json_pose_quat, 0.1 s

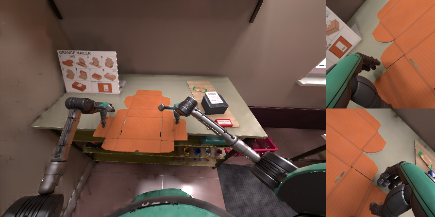R 488 -136 47, -3 2 -100, 99 -12 -4, 43, tips 15 17 124, 20 73 125, 4 76 125, -12 77 122, -28 79 109. L 535 252 52, -4 7 -100, -98 21 6, 96, tips 15 12 123, 21 -106 124, 4 -104 125, -13 -107 122, -28 -104 102. Base. Head -7 44. Camera 108 -10 549, 68 -9 -73, -12 -99 1
{"right": {"position": [0.488, -0.136, 0.047], "rotation": [0.017, -0.749, -0.662, 0.007], "gripper": 0.043, "thumb": [0.015, 0.017, 0.124], "index": [0.020, 0.073, 0.125], "middle": [0.004, 0.076, 0.125], "ring": [-0.012, 0.077, 0.122], "little": [-0.028, 0.079, 0.109]}, "left": {"position": [0.535, 0.252, 0.052], "rotation": [0.007, -0.628, 0.777, 0.042], "gripper": 0.096, "thumb": [0.015, 0.012, 0.123], "index": [0.021, -0.106, 0.124], "middle": [0.004, -0.104, 0.125], "ring": [-0.013, -0.107, 0.122], "little": [-0.028, -0.104, 0.102]}, "base": [0.000, 0.000, 0.000], "head": [-0.121, 0.759]}

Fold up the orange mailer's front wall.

{"right": {"position": [0.462, -0.114, 0.057], "rotation": [-0.006, -0.719, -0.694, -0.025], "gripper": 0.044, "index": [0.020, 0.075, 0.125], "middle": [0.004, 0.077, 0.125], "little": [-0.027, 0.079, 0.109]}, "left": {"position": [0.534, 0.232, 0.057], "rotation": [0.004, -0.561, 0.827, 0.041], "middle": [0.004, -0.106, 0.125]}}
